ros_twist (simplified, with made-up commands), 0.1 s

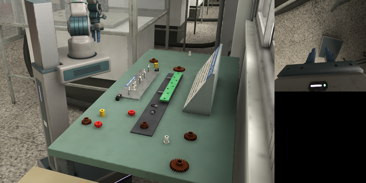R 309 283 115, 0 0 -100, 30 -95 0, 32. Base. Camera -611 -1405 632, 54 72 -43, 80 -60 0

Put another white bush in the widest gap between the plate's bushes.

twist: {linear: {x: 0.001, y: -0.002, z: 0.006}, angular: {x: -0.01, y: -0.03, z: 0.00}}
gripper: {position: 0.032}
cmd_vel: {linear: {x: 0.162, y: -0.003}, angular: {z: -0.51}}
